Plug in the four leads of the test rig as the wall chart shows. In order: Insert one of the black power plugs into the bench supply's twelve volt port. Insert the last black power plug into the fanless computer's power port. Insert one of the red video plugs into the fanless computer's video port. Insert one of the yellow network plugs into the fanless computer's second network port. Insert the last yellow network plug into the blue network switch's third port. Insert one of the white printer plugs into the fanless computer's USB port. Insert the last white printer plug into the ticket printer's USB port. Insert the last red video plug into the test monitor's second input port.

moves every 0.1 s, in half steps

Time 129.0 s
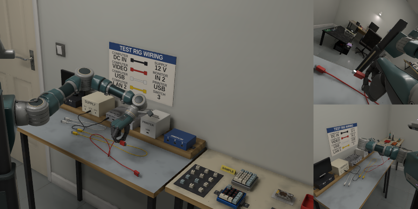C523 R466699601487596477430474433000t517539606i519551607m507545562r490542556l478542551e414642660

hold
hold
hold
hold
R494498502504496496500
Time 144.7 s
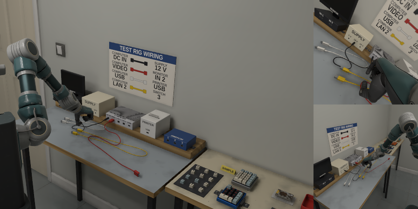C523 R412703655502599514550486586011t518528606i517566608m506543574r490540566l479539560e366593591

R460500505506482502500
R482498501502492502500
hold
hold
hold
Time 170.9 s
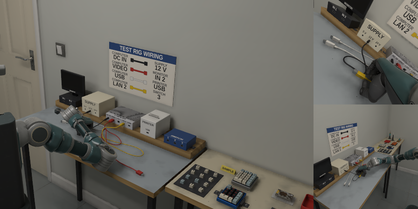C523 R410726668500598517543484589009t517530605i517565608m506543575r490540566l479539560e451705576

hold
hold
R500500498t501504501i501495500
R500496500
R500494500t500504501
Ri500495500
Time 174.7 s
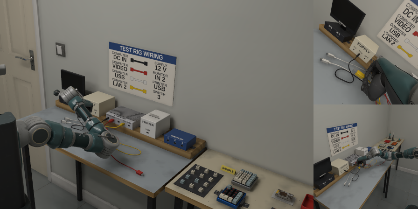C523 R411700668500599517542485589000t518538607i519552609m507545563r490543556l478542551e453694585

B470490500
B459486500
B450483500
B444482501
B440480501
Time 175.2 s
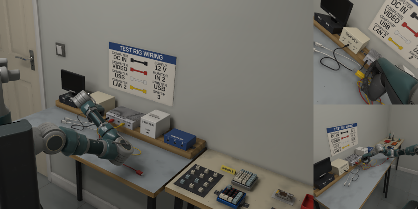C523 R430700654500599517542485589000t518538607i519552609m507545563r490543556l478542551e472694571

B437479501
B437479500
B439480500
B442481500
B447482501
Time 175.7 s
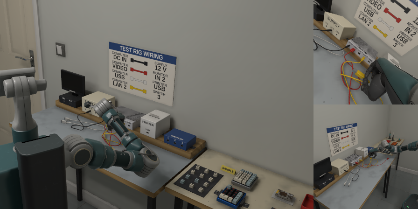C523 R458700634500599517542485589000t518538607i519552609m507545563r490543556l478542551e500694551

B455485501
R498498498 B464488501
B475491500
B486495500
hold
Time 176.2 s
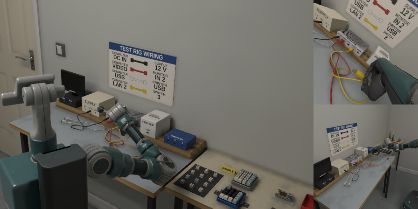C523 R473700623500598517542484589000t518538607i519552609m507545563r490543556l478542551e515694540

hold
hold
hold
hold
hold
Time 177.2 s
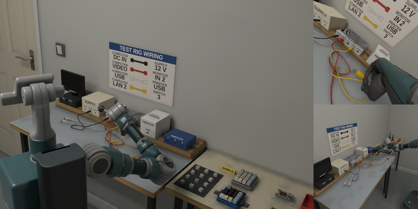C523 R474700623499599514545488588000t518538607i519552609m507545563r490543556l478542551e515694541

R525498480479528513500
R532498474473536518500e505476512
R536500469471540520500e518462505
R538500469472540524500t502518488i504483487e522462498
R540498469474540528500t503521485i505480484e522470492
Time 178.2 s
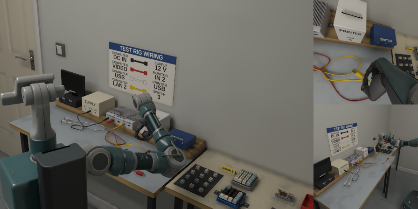C523 R491700607452587488580549533000t518538607i519552609m507545562r490543556l478542550e524682536

R540502465488540535500e521510454
R540504463491540537500m500500501e518520449
R537504461495540536500e516526443
R537504461497540536500e516526435
R535504461499540536500e513526431
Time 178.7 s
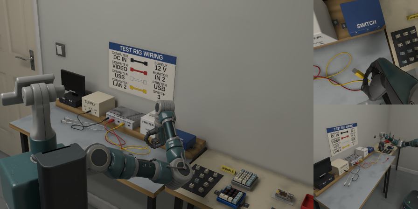C523 R501701598425565506566575501000t518538607i519552609m507545563r490543556l478542550e529687521

R535506461503540538500e511526425
R535506459504540536500e508524417
R535506461508540535500e502528416
R536510465510540535500e489544423
R538520473512538533500
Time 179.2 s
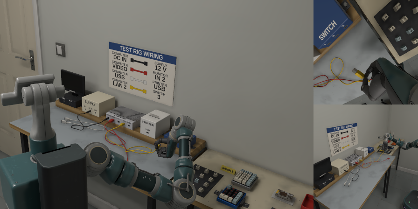C523 R510701590416537540534593487000t518538607i519552609m507545563r490543556l478542550e530695500

R541528485514536529500
R536532498511528521500
R528528506509518515500
R519520511505510508500
R513514511502506504500
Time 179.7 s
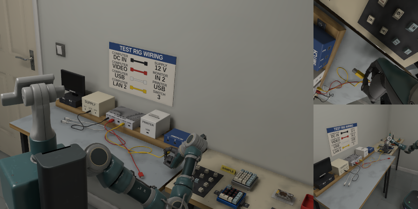C523 R520708590422517561514599490000t518538607i519553609m507545563r490543556l478542550e523706492

R507506508
R500502504502502500500
R498500500
hold
hold
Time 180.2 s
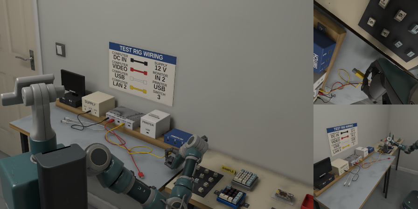C523 R521709591423516562513599491000t518538607i519553609m507545563r490543556l478542550e523706492

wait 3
R496500502
hold
R496500500
hold
hold
R507500510
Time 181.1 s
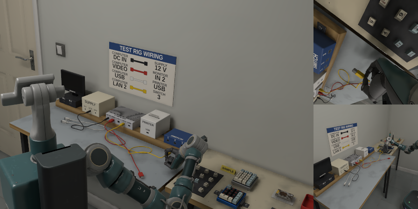C523 R520709591423516562513599491000t518538607i519553609m507545563r490543556l478542550e523706492

R520502523502498500500
R535504538506496500500
R543504547506496500500
R542504549506498500500
R533502542504498500500t503520487i505481486l501500501
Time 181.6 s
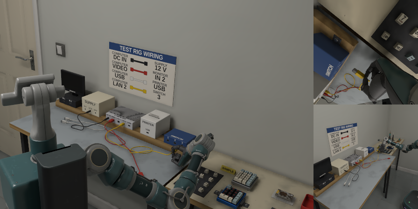C523 R530710601421513560513599495000t518538607i519553609m507545563r490543556l478542550e525702503

R522500529t503523484i505479483
R511498515t504525481i506476479
R504500506t503522484i505479483m500500499r500500499l500500499
R500500502t502518488i504482487
Rt502517489i504484488
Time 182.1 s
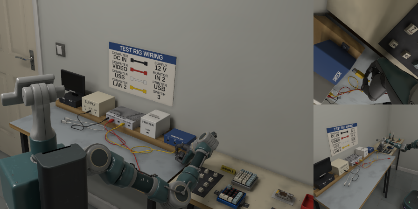C523 R533711605421512560513599496000t518538607i519553609m507545562r490543555l478542550e526700507

hold
R498498500502500498500
R500498504
R503496508502500498500
R503496510
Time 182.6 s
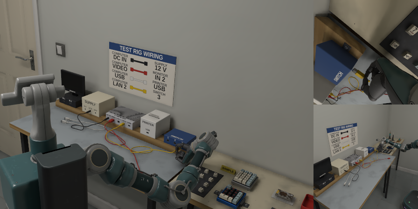C523 R534710606421513560514599497000t518538607i519553609m507545562r490543555l478542550e526699508

R503498508
R505500508500498500500
R505500510t502518488i504482487m500500501r500500501l501500501
R505500510t503521485i505480484
Rt505524482i506477480
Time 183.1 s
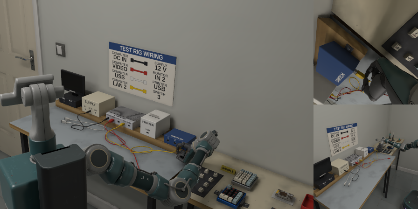C523 R535710607420513559514599497000t516538607i519553609m507545562r490543555l478542550e527698510

Rt506527479i507475477
Rt506529476i507473474
R501498508t507531473i508471471
R498498500i508471470
R494500494500502500500
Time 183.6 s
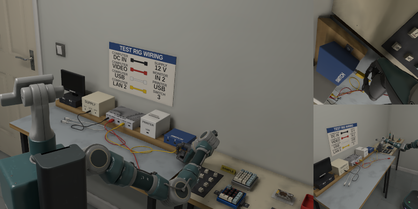C523 R535710607421513560514599497000t516540607i519554609m507545563r490543556l478542551e527698510

R491500491498506500500t507530472
R491498489496512500500
R493498490496508500500t506526477i508471474m500500499r500500499
R496498494t505523481i506473479m500501498r500501498l499501499
Rt504519485i505476483m500501497l499501498
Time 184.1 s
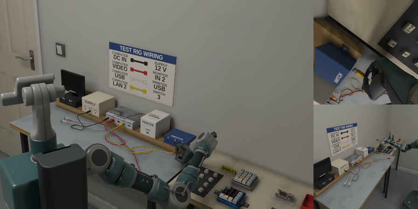C523 R534710606424514564513599494000t517541607i519555609m507545562r490543555l478542550e526700507

Rt503516488i505480486m500501498
Rt503515489i504481487m500500501l501500500
hold
R498498500500498500500t503517488m500499502r499500501l501499501
R500496504498494498500
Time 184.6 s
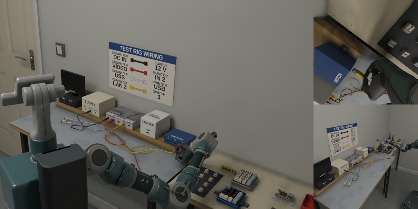C523 R534711606424514563513599494000t517539608i519554609m507546562r490544554l478543549e526700507

R501494508498492498500
R501496508498494498500
R500498506
R503498508
R505498510
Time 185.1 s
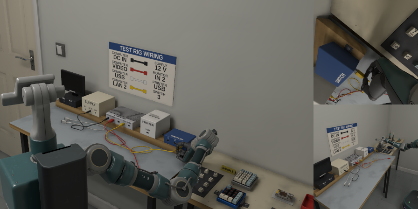C523 R535710608421516560515599493000t518539608i519554609m507545562r489544555l478542550e527697510

R503498508500500500500t503520485i505479484l500500501
Rt504523482i506477481
Rt504526479i506475478
Rt505528476i507473475
R500498504t506531471i508470470
R505498512
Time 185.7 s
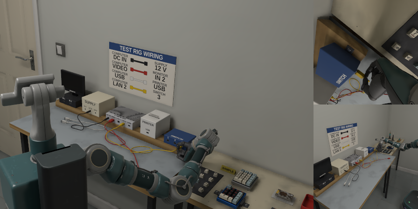C523 R535710608421516560515599493000t518539608i519554609m507545562r489544556l477542551e527696512

R509496517500498502500
R511496519
R509498519
R507500518
R507500516
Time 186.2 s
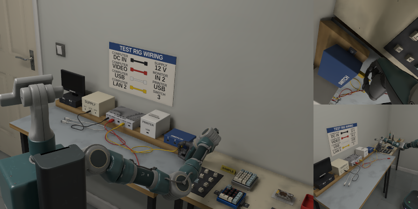C523 R537710610420515558513599493000t516541607i518555609m507545562r489544556l477542551e528694515

R503500508
R498500502502502498500
R496500496502502498500
R493500492502502498500
hold
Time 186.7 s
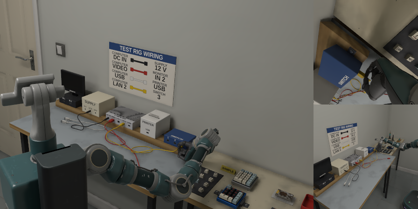C523 R536710610422515560514599493000t517541607i519555609m507545562r489544556l477542551e527696513

hold
R496500498t507529473i508470471r500499500
R498500500t505522480i506475478m500499503r500499502l501500501
Rt502506493i502492492m500499506r501497504l501498505
Rt501490499i499508498m500498509r500499506l501498505
Rt500487501i498512499m500499506r500498508l501498507
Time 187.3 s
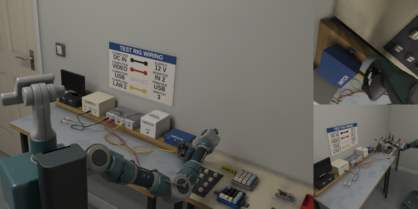C523 R536710610421515560515599494000t518539605i519555607m507544568r490541560l478540554e527696513

R500498498t500486502i498513500r500499506
R506496494t500492501i499507501m500500502l501499503
R511494485t500498499i500501500m500500504r500500502
R520492473t500501499l500500501e509488489
R527488462
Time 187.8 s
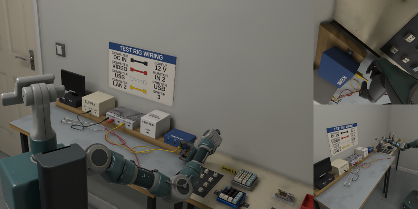C523 R539709607422515560514599493012t517527606i517566607m507543574r490540566l479539559e528695511

R521476452t500501500
R508464443
R494450438
R484444441
R483454455
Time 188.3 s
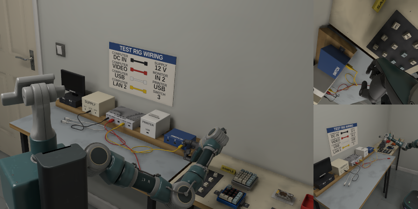C523 R541699592422516560515599494012t518528606i518566607m507543575r490540566l478539560e529695501

R488472471
R493486486
hold
hold
hold
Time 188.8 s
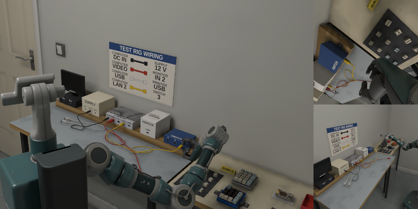C523 R540695588422515560515599494012t518528606i518566607m507543575r490540566l478539560e529696499

B502501500
B507503500
B515505500
B523508500
B531511500
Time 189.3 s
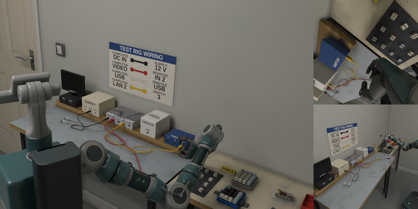C523 R534695593422515560514599494012t518528606i518566607m507543575r490540566l478539560e525696502

B538514500
B544516500
B549518500
B554520500
B559521499
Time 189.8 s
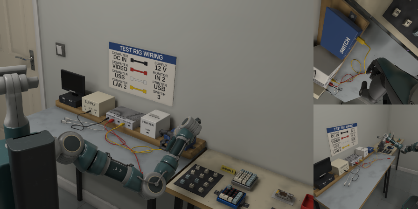C523 R511695608422515560514599494012t518528606i518566607m507543575r490540566l478539560e503696516

B563522499
R496500500 B565523500
B567524500
B568525500
B568525500
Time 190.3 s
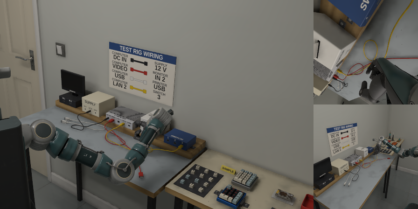C523 R483695627422515560514599494012t518528606i518566607m507543575r490540566l478539560e473696537

B567524500
B565523500
B562523499
B559522500
B555520500
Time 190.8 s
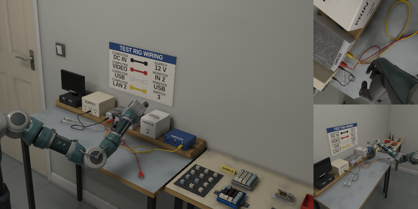C523 R450695649422515560515599494012t518528606i518566607m507543575r490540566l478539560e443696557

B549517500
B543515500
B537513500
B530511500
B522508499
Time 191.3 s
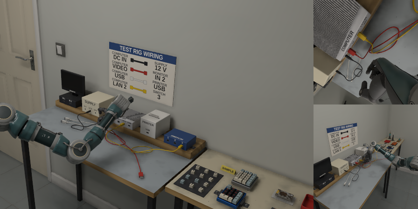C523 R432695662422516560515599493012t518528606i518566607m507543575r490540566l478539560e423696571

B515506500
B507503500
hold
hold
hold
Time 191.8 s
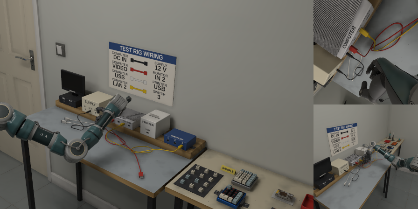C523 R430695663422515560514599494012t518528606i518566607m507543575r490540566l478539560e420696573

hold
hold
hold
R491502509501496490500
R480506523506486474500
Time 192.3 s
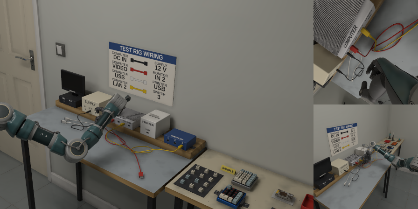C523 R430696664421519559520598495012t518528606i518566607m507543575r490540566l478539560e420696573

R463512541511472451500
R446518556517458429500
R428518567522444412500e506482532
R415518570527430400500e504482536
R402514567531416394500e504478536
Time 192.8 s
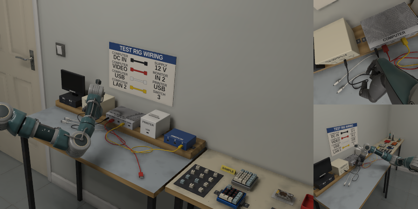C523 R413702679432568528573558537012t518528606i518566607m507543575r490540566l478539560e421691579

R394508559531408392500e504476536
R389502548529408398500e502478536
R390498534528414410500e502482528
R399496521525424424500e502486522
R418496510520440442500e501490514
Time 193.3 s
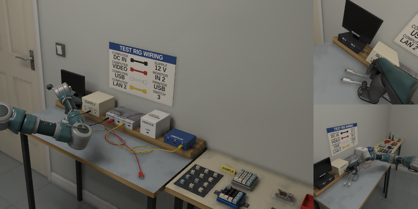C523 R390704688485598516543492590012t518528606i518566607m507543575r490540566l478539560e422686588

R446496504514462465500e499494510
R476498500505484486500
R494498498502496498500
hold
hold
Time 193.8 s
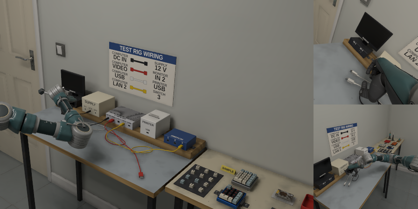C523 R384704689498598520525481595012t518528606i518566607m507543575r490540566l478539560e422685589

hold
hold
hold
R502500498
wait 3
R500512500e494516498
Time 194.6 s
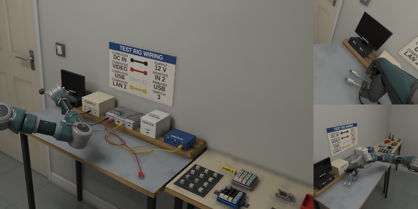C523 R384704689498598520525481595012t518528606i518566607m507543575r490540566l478539560e422685589

R500528504500498500500t500504499i500496499m500500499r500500499l501500499e490530495
R503550510500496500500t500501500i500499500m500501500r500499500l501500500e489528493
R503564514t500505498i501495498m500500499r500500499l500500499
R503568514500496500500t500499501i500501501m499500500r500500501l500500501
R499558510
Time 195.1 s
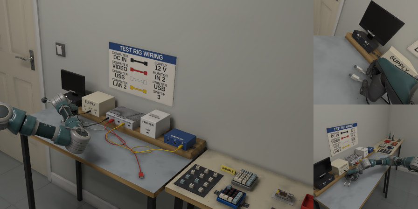C523 R385719692497598520522482596007t518531606i518563607m506543574r490540566l479539560e420691587

R496544506
R496532504
R496522502r500500499l500500499
R496514500
hold
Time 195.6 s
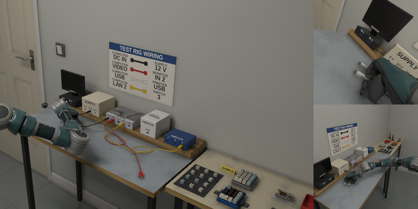C523 R384725693497598520522481596009t517530606i518565608m506543574r490540566l478539559e419693587

hold
R500506500
hold
Rt501502501i500497500
R500502500t500504501i500495500
R500500500i500495500
Rt500504500i500495500
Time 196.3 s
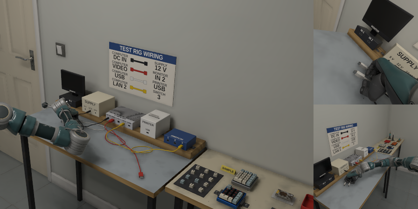C523 R384725693497598520522482596004t517533607i518561608m506543574r490540566l478539559e419693587

R498498500i501495500
Ri501494500
Rt500502500i501494500
R500498498t500502500i500494499
Rt500503500
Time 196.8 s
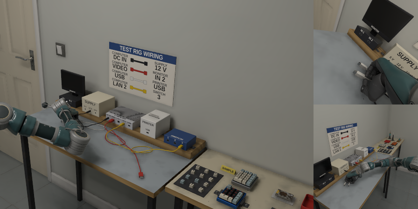C523 R384725694497598520522481596000t517536607i519554609m506543574r490540566l478539559e419693587

Rt501504497i501494496
Rt502517489i504482487m500501498r500500498l501500498
R498496498t505527479i507474477m501500497r500500497
R498490498t505529476i507473474m501500497l501501497e504492502
R498476498t505529477m500500497r500500497e504488506
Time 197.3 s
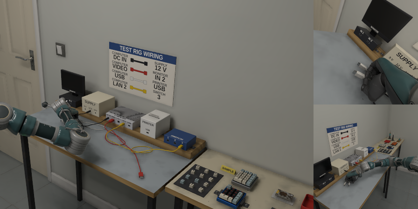C523 R384724694497598520522481596000t518538605i519551607m507543571r490540563l479539557e420692587

R498462498i507474475m500500497r500500497l501500498e504488506
R498442498i507473475m500500497l500500498e505486510
R498426498t505528477m500500497r500500497l500500498e505482516
R500420498e503482518
R500424498i507472474m500500497r500501497l500501498e501482520
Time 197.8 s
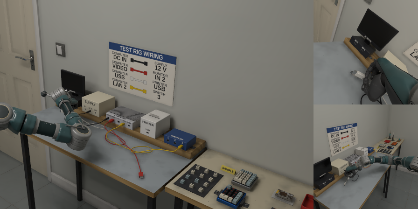C523 R384709694497598520522481596000t517539605i519552607m507543566r490540559l479540554e421688591

R498442498e501486516
R498462498
R500482498t505526479i507474476m500501498r500501499l500501498
Rt505524482i506475479
Rt504522485i505477482m500501500r500502499l500500499
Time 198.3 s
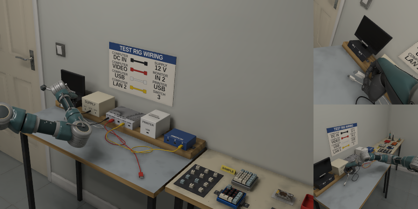C523 R385700694497598520522481596000t517539606i519552608m507544563r490542557l478542551e421686593

Rt504519487i505479484r500501500l501500501
hold
Rt504521486i505479483m500500502r500500501l501500501
Rt504521485i505478482
B496498500
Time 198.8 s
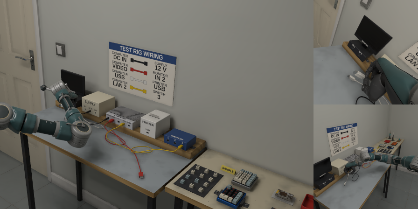C523 R385700694497598520522481596000t516539606i519552609m507544565r490542558l479541552e421686593

Rt505523484i506478481 B487495500
B474491500
Rt505524483i506477480 B463487499
B453483499
Rt505524482i506476479m500500499 B446481499
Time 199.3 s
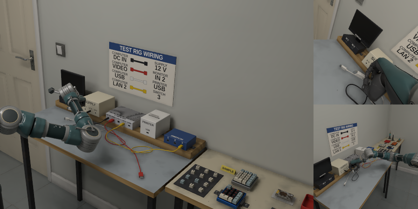C523 R400700683497598520522481596000t516539606i519552609m507544565r490542558l479541552e433686584

R498500498 B442479500
Rt505525481i506475477 B440478500
B440478500
Rt506526480i507475476r499500499 B442480500
B447481500
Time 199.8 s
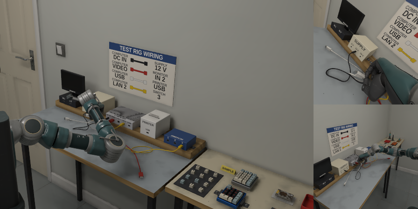C523 R428700664497598520522481596000t516539606i519552608m507544565r490542558l479541552e461686565

Rt506527479i507474475 B454484500
B463487500
Rt506528478i507473474m500500499l500500499 B474491500
B486495500
Rt506528477i507473473
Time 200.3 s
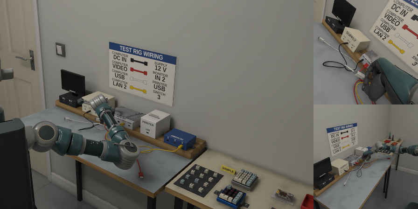C523 R441700654497598520522481596000t516539606i519552609m507544564r490542557l478541551e477686554

Rt507528476i508472472r500501499
hold
Rt507529475i508471471m500501499
hold
hold
